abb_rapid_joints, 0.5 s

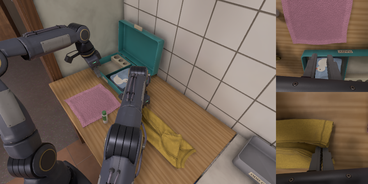R joints -45 75 -10 32 -8 89 40, 520 188 42, 0 -5 -100, -5 100 -5, 3. L joints 42 8 26 83 -18 73 -23, 442 423 170, 20 -3 -98, 12 99 0, 20. Torso joints 405. Base. Camera 182 -180 670, 47 53 -71, 77 -64 3
T_ROB_R: MoveAbsJ [-45.5,74.6,-9.6,31.6,-7.7,89.2,40.1], vmax, fine, tool0;
T_ROB_R: g_MoveTo 2.7;
T_ROB_L: MoveAbsJ [42.3,8.0,26.4,82.9,-18.3,73.5,-22.7], vmax, fine, tool0;
T_ROB_L: g_MoveTo 20.4;
Set_torso [405.3];
Set_base [0.0,0.0,0.0];

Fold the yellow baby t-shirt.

T_ROB_R: MoveAbsJ [-44.8,68.2,-10.0,33.7,-8.3,93.1,37.8], vmax, fine, tool0;
T_ROB_R: g_MoveTo 3.3;
Set_base [0.1,0.0,0.0];
